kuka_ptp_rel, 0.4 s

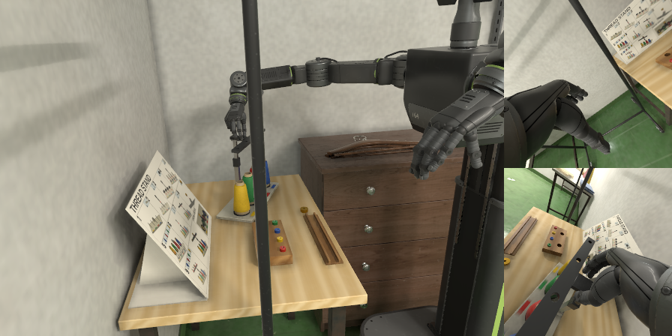R joints 89 48 -94 45 130 -77 -68, 603 -358 258, -11 6 -99, 47 88 0, 33, tips 13 16 105, 20 62 105, 5 62 106, -9 35 48, -18 34 44. L joints 52 118 -40 126 101 -56 20, 370 422 397, 0 0 -100, -100 0 0, 81, tips 13 10 103, 18 -89 104, 3 -90 105, -11 -90 102, -24 -88 86. Torso joints 759. Base. Camera 725 894 605, -11 -93 -35, -99 14 -6

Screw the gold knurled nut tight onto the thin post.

R: PTP_REL {A1 6.08, A2 2.98, A3 -0.99, A4 6.11, A5 -1.47, A6 -0.87, A7 6.93}
R: GRIP(36.3)
R: SET_ring({ring_x 0.1, ring_y -0.6, ring_z 3.3})
R: SET_little({little_x 0.0, little_y -0.2, little_z 1.2})
L: PTP_REL {A1 0.06, A2 0.10, A3 -0.31, A4 0.15, A5 -0.12, A6 0.27, A7 0.02}
SET_torso({t1 1.3})
